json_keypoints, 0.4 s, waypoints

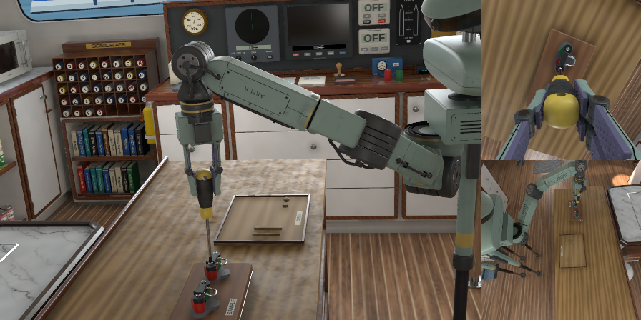R 732 238 245, 0 0 -100, -97 -25 0, 31. Base. Camera 584 1419 685, 6 -95 -31, -100 -4 -7
{"arm": {"points": [731.6, 237.7, 364.9, 756.7, 244.7, 245.0, 707.3, 231.8, 244.8]}, "base": [0.0, 0.0, 0.000]}

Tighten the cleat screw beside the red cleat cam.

{"arm": {"points": [733.4, 241.0, 362.3, 740.3, 234.4, 242.3, 725.3, 247.5, 242.3]}, "base": [-0.2, 0.0, 0.000]}
